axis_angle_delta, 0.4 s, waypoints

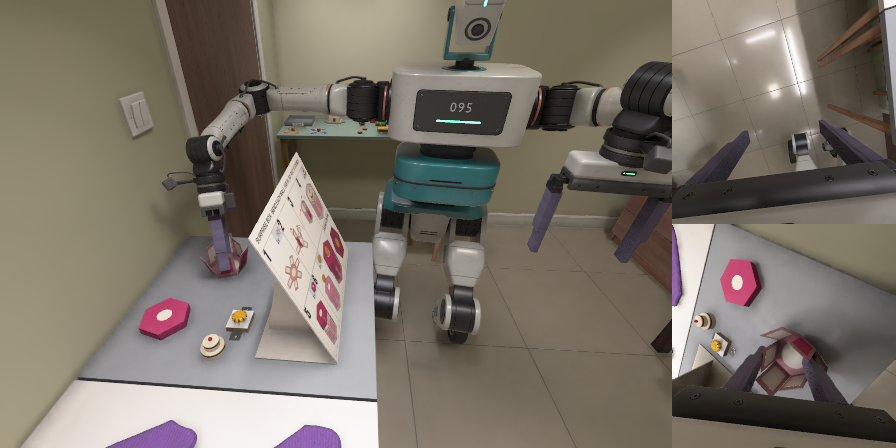R 432 -502 28, 33 18 -92, -81 -45 -38, 68. L 426 199 171, 0 0 -100, 0 -100 0, 128. Base. Camera 943 -115 512, -82 -19 -55, -22 98 -1

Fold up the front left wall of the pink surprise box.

right position: -1.1 -0.6 -1.2; rotation: -0.38 0.91 0.14 0.9; gripper: 3.8
left position: 0.0 -0.1 0.0; rotation: 0.97 0.26 -0.03 0.1
base: 0.0 0.0 0.0
